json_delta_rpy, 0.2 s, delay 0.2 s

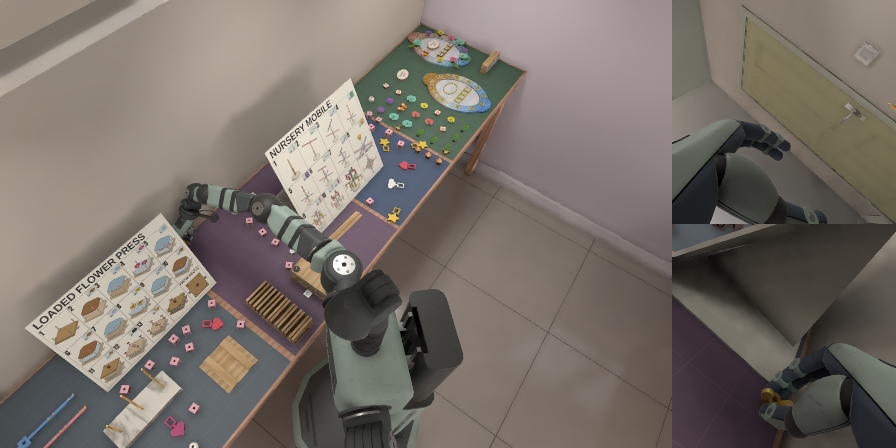R 547 -534 41, 0 0 -100, 79 61 0, 8, tips 13 29 105, 20 50 106, 6 51 105, -8 34 50. L 421 368 386, 71 0 -71, -71 -1 -71, 63, tips 12 -1 105, 20 -77 105, 5 -77 106, -8 -34 55. Base. Camera 210 304 1407, -11 -52 -84, -99 15 4

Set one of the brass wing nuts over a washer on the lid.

{"right": {"position": {"x": -28.3, "y": 9.8, "z": 22.0}, "rotation": {"roll": 4.6, "pitch": -0.9, "yaw": 2.2}, "grip": 0.00}, "left": {"grip": 0.79}}
